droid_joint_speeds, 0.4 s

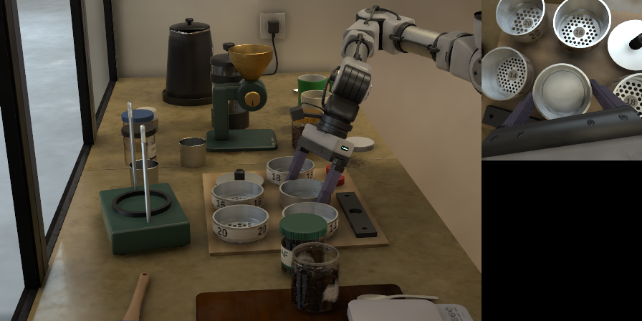R joints 54 95 -95 140 67 -67 -124, 624 146 40, 37 26 -89, 59 -81 1, 101. Torso joints 674. Base. Camera 575 1525 620, 12 -93 -35, -99 -12 -2

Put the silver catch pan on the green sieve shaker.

[0.01, 0.03, 0.08, -0.01, 0.11, -0.01, -0.03, 0.17, 0.000, 0.000, 0.000, 0.000]
